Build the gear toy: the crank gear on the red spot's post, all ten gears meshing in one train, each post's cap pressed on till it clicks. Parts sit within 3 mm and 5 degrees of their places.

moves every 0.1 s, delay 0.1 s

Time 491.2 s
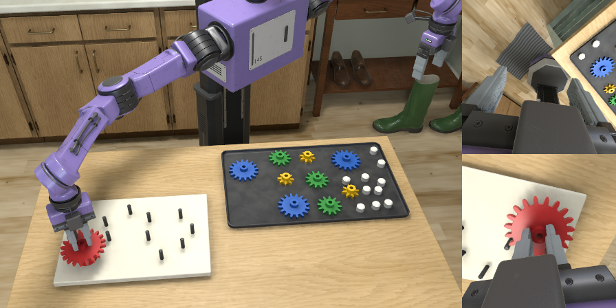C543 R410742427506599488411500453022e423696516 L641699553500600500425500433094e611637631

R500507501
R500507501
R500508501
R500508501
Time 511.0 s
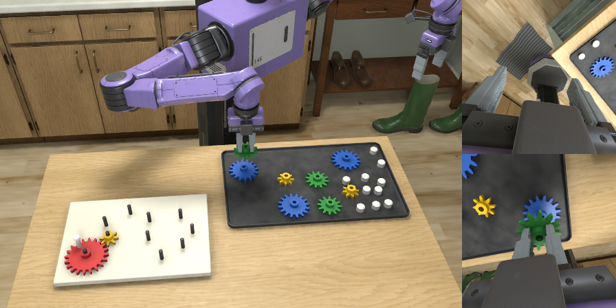C543 R504734503501600500400501496022e420696519 L641699553500600500425500433094e611637631

R436501465500502501500
R436501465
R436501465
R436501465500501502500
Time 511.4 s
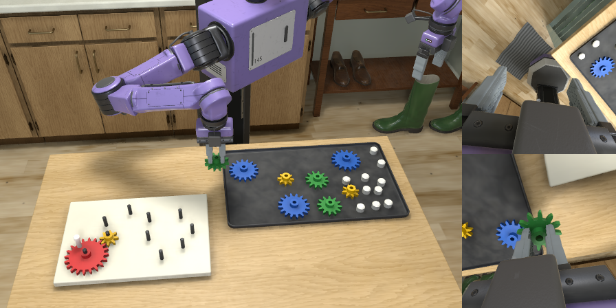C543 R484734491502600500400502498022e413707532 L641699553500600500425500433094e611637631

R436500465e490508524
R436500465499502502500e492502519
R436500465499502501500e492497516
R436501465499502501500 L500500500
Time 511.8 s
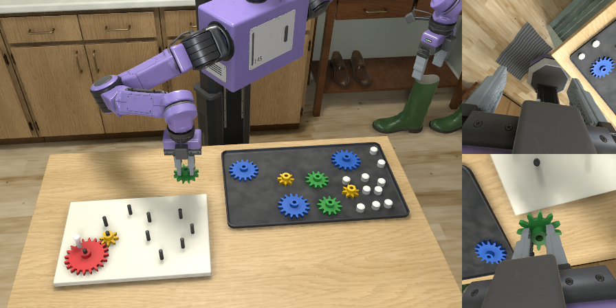C543 R464734480501600500400501499022e410709538 L641699553500600500425500433094e611637631

R435501465500502501500
R435500465e499496500
R436500464e502497494
R436501464499501501500
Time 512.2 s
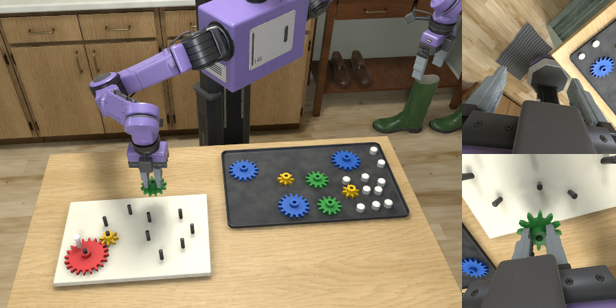C543 R443734468501600501400501501022e409708539 L641699553500600500425500433094e611637631

R438503465499502501500
R442508469
R451514473
R466518482
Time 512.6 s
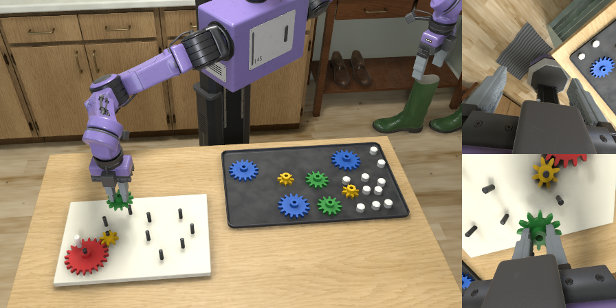C543 R423735457501600501400501502022e412708535 L641699553500600500425500433094e611637631

R480518489e505509495
R491513496e503509499
hold
hold
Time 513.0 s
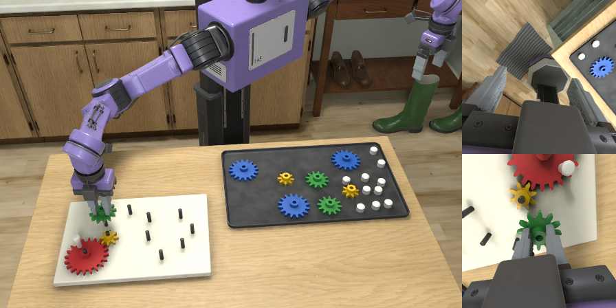C543 R417741453500600500400500503022e413710533 L641699553500600500425500433094e611637631

R500500500500501500500
hold
hold
hold
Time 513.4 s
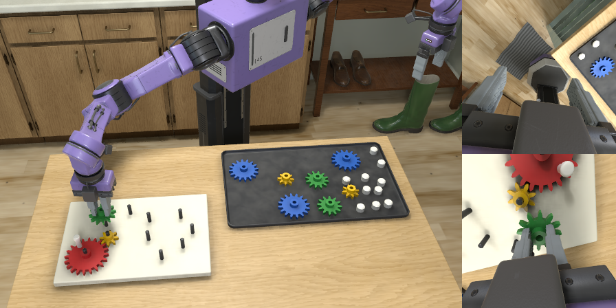C543 R416741453500600500400500503022e413710533 L641699553500600500425500433094e611637631

R501500500
R501502500
R502504500
R501506501
R501507501
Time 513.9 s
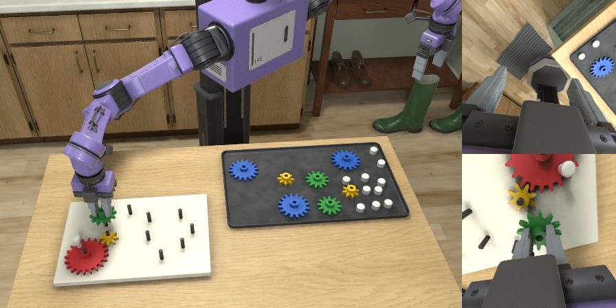C543 R417742453500600500400500503022e413711533 L641699553500600500425500433094e611637631

R500508501
R500508500
R500507500
R500507500
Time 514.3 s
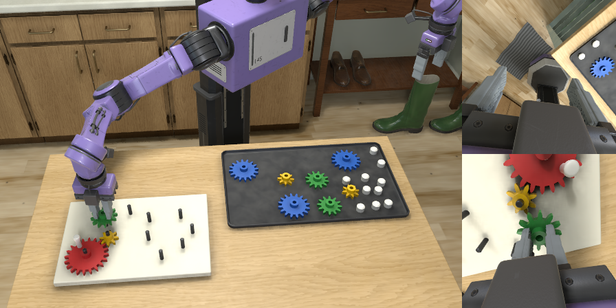C543 R417745453500600500400500503022e413712534 L641699553500600500425500433094e611637631

R500507500
R500507500
R500507500
R500507501
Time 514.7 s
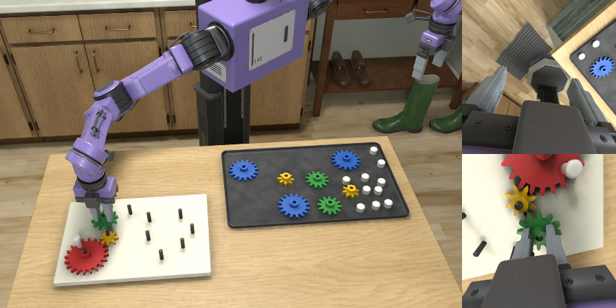C543 R417747453500600500400500504022e413712534 L641699553500600500425500433094e611637631

R500507501
R500507500
R500507500
R500508500
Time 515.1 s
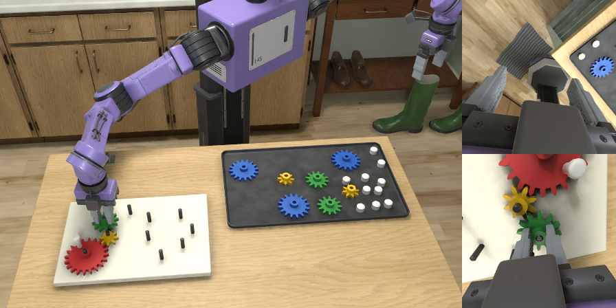C543 R417750453500600500400500504022e413713535 L641699553500600500425500433094e611637631

R500507500
R501505500
hold
hold
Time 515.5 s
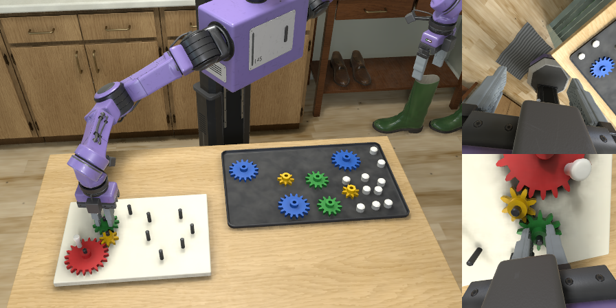C543 R417752453500600500400500503022e413714535 L641699553500600500425500433094e611637631

R500500501
hold
R500500501500500500511
hold
hold
